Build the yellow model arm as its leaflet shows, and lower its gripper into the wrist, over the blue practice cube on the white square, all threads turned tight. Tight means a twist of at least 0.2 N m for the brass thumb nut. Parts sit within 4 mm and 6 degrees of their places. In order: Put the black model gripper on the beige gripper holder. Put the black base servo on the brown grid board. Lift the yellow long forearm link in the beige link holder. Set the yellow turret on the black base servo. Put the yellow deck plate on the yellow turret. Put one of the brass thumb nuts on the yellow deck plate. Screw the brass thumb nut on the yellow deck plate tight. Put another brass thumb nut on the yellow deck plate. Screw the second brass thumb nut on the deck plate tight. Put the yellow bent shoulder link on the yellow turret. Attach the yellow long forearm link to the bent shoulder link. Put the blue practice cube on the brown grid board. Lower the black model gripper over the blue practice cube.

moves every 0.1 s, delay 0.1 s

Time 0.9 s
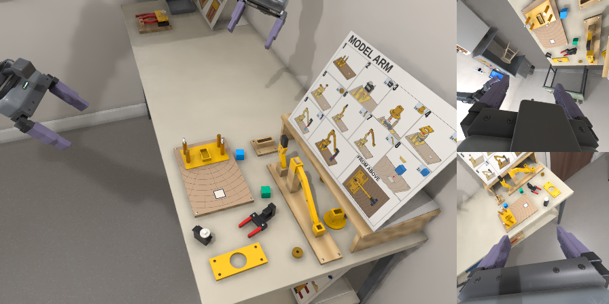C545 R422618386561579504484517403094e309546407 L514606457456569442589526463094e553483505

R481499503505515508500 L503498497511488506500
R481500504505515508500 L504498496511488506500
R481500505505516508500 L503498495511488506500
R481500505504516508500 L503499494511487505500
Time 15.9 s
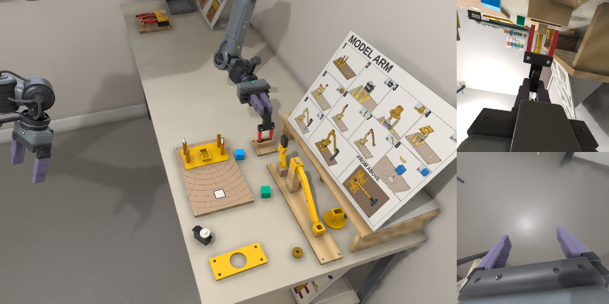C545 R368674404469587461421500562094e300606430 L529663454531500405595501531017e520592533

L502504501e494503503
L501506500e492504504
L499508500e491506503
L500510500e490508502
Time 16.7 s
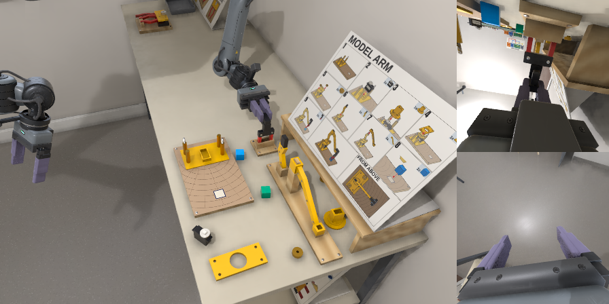C545 R368674404469587461421500562094e300606430 L530669454531500405595501531017e512597535

hold
hold
hold
L500502500500500500512
hold
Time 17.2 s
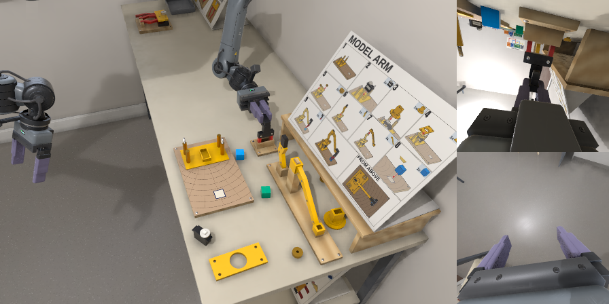C545 R368674404469587461421500562094e300606430 L530670454531499405595501531017e511598535

hold
hold
hold
hold
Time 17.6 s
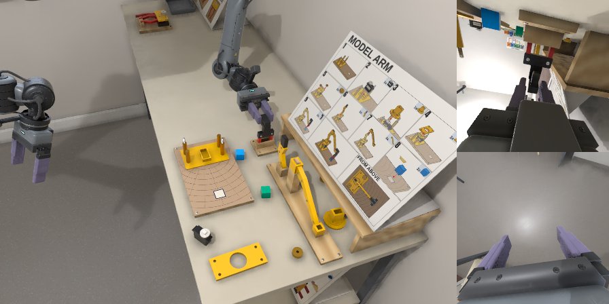C545 R368674404469587461421500562094e300606430 L530670454531499405595501531029e511598535

L499500503
L498500508
L495500515e491496511
L492500522e484495518
L492500524e482495517
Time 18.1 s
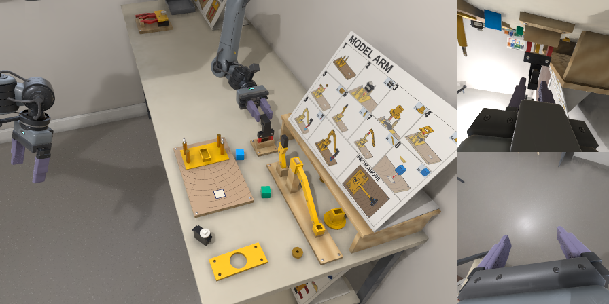C545 R368674404469587461421500562094e300606430 L528670459531500405595501531029e507597539

L494500519e487496511
L497499510500500500500e492497507
L499500504
L500500501
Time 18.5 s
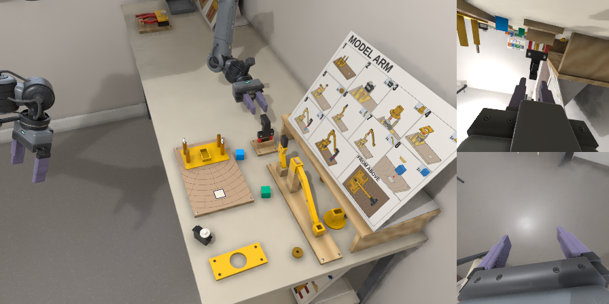C545 R368674404469587461421500562094e300606430 L526670466531500405595501531029e503596543

hold
hold
B500500502
B501498506
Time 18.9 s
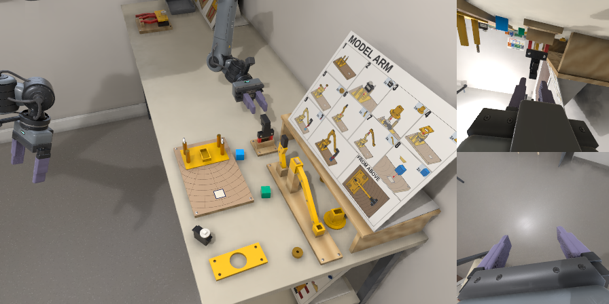C545 R368674404469587461421500562094e300606430 L526670466532500405595501532029e503596543

B503496512
B504494520
B506492527
B507490533
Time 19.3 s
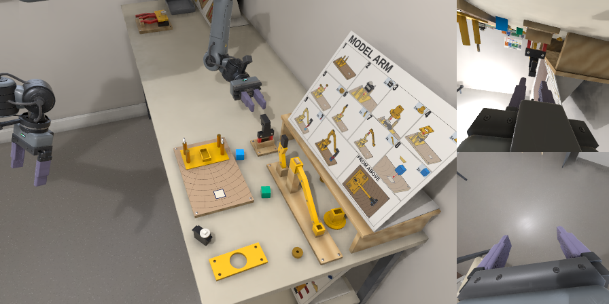C545 R371674400471587459418500557094e301606421 L524670471537500407593501537029e497596546

B508488538
B509486544
B511485550
B512484556
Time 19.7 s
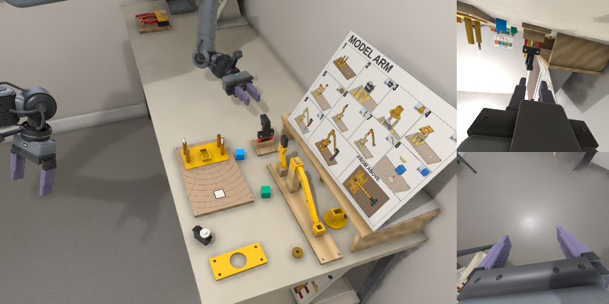C545 R377674389477587456411500545094e305606401 L520670481549500413587501549029e483596552

B513483560
B514481564
B515480568
B516479572
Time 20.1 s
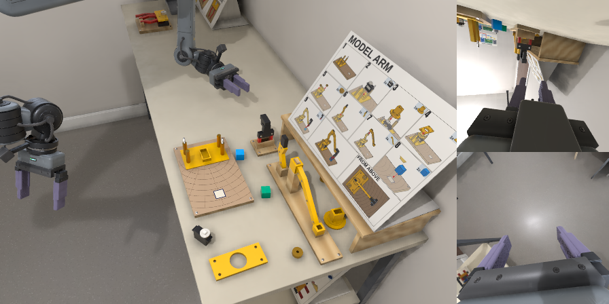C545 R390674376487587452404500526094e317606373 L511670494565500424576501565029e461596556

B517478575
B518477577
B518477580
B518476581
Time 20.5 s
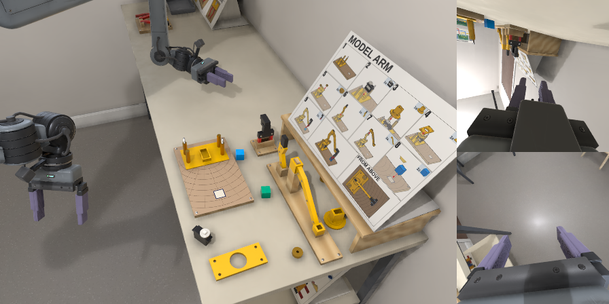C545 R408674364498587450400500503094e338606344 L498670507582500442558501582029e434596556

B518476581
B518476582
B518477582
B518477581
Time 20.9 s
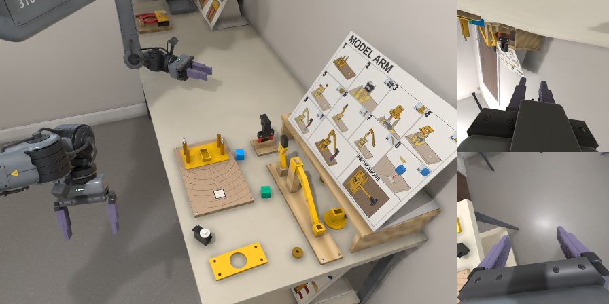C545 R430674356511587451403500477094e367606319 L480670518594500465535501594029e406596548

B518477579
B518477578
B517478575
B516479572
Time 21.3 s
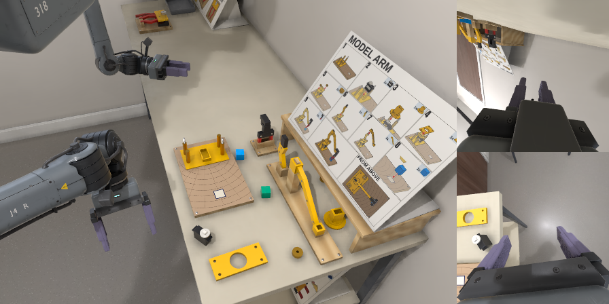C545 R452674354523587455411500454094e400606303 L461670523599500488512501599029e382596535

B515480569
B514481564
B513482560
B512483556
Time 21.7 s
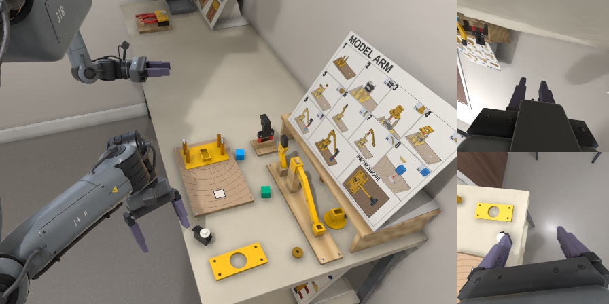C545 R470674356531587461422500437094e429606295 L445670524600500509491501600029e365596519

B511485551
B510487545
B508489538
B506490532
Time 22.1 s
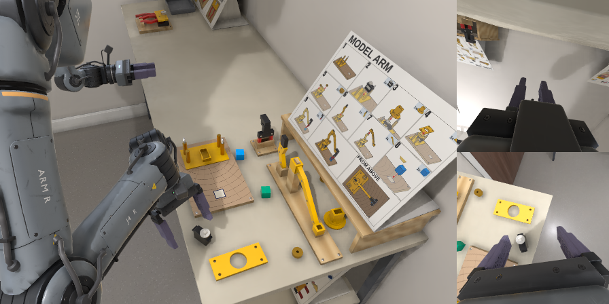C545 R483674360536587466432500427094e451606294 L434670522597500523477501597029e355596506

B505492526
B504494520
B503496514
B502498507
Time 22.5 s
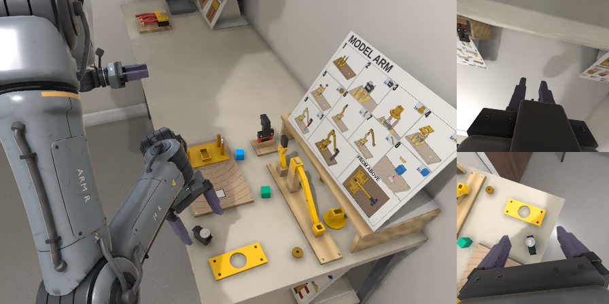C545 R488674363539587468437500422094e461606295 L429670521596500530470501596029e351596500

hold
hold
hold
hold
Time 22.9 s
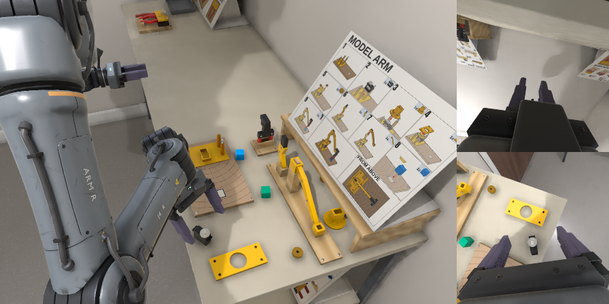C545 R488674363539587469437500422094e461606295 L429670521595500530470501595029e351596500

R500500500500500500492
R497502504
R494504507
R495503505e506501504
Re510497500
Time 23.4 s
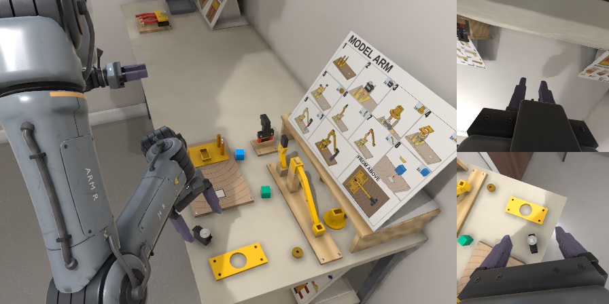C545 R486675365539587469437500422086e463607296 L429670521595500530470501595029e351596500

R500501500500500500481e510496499
R494504507e511501505
R487508514500499500500
R489507512e507505511
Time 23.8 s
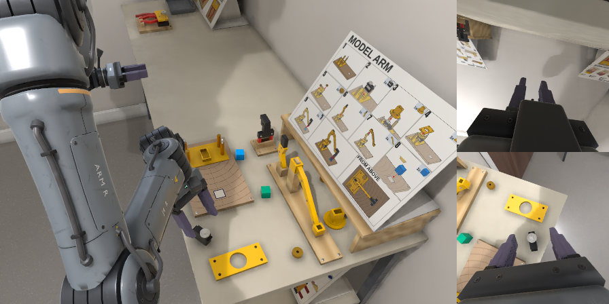C545 R484677367539587469437500422067e467607299 L429670521595500530470501595029e351596500

Re508499504
R500500499500500500482e509497500
R496503503e509500504
R488507512500500500491e508506513
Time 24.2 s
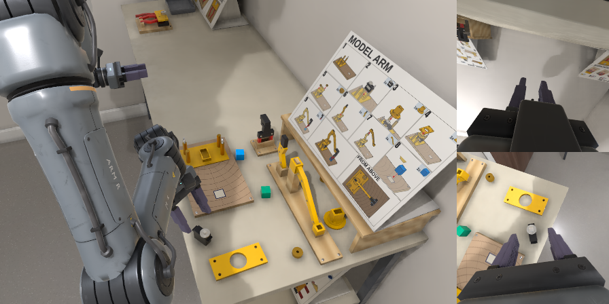C545 R482678369539586469438500422049e471607301 L429670521595500530470501595029e351596500

R488509514e505508515
R492507510e504505510
R496504503
hold
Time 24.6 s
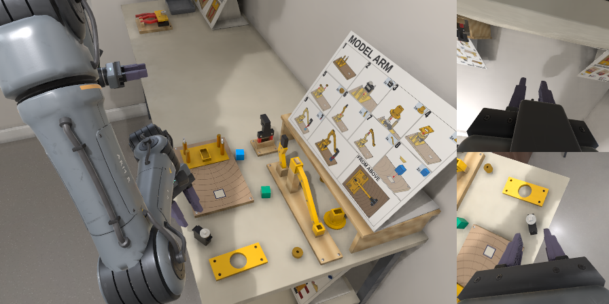C545 R478681374539586469438500422044e473610306 L429670521595500530470501595029e351596500

hold
R500501500
R502504499
R504507498
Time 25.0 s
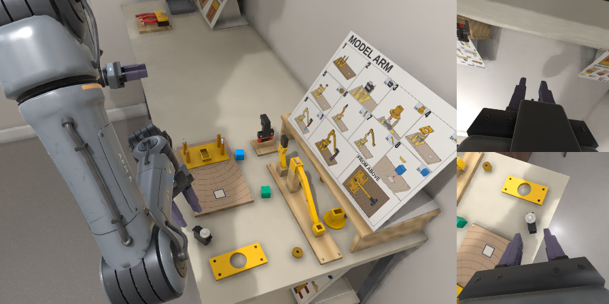C545 R478682373539586469438500422044e473610306 L429670521595500530470501595029e351596500

R506512496501500501500
R507516494
R507516493
R507515495
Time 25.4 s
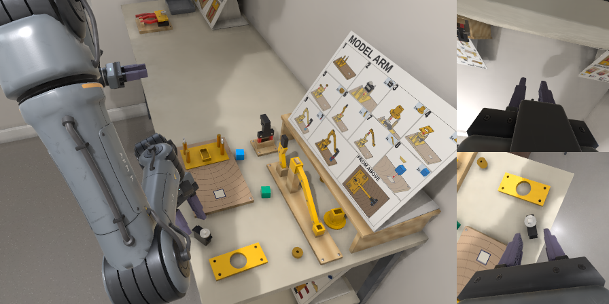C545 R481689371539587469438500422044e475609305 L429670521595500530470501595029e351596500

R505512496
R503508498
R502504499
hold
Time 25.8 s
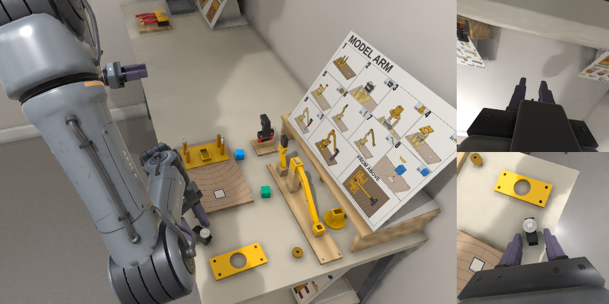C545 R483692370539587469438500422044e476608306 L429670521595500530470501595029e351596500

hold
R499500499500500500460
R500500499500500500460
R500500500500500500460
